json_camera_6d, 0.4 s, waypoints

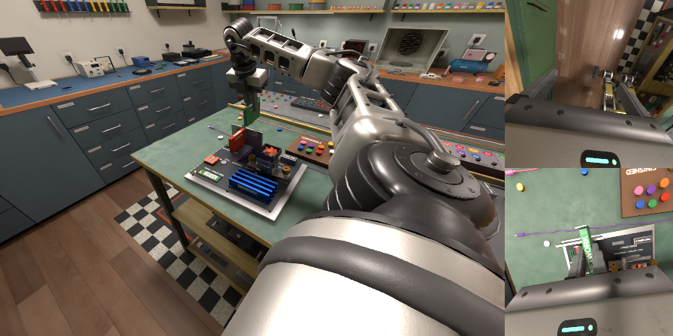R -1 -210 628, 15 56 82, 87 31 -38, 13. L -499 223 -79, 0 77 64, 57 -53 63, 110. Base. Head -55 40. Camera 437, 0 -77 -64
{"right": {"position": [-0.001, -0.210, 0.628], "rotation": [0.462, -0.771, 0.439, 0.873, 0.309, -0.377], "gripper": 0.013}, "left": {"position": [-0.499, 0.223, -0.079], "rotation": [-0.819, -0.368, 0.439, 0.573, -0.526, 0.628], "gripper": 0.110}, "base": [0.000, 0.000, 0.000], "head": [-0.959, 0.697]}

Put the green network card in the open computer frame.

{"right": {"position": [-0.078, -0.199, 0.646], "rotation": [0.481, -0.764, 0.430, 0.863, 0.327, -0.386], "gripper": 0.000}, "left": {"position": [-0.499, 0.223, -0.080], "rotation": [-0.819, -0.369, 0.440, 0.574, -0.526, 0.628], "gripper": 0.110}, "base": [0.000, 0.000, 0.000], "head": [-0.958, 0.697]}
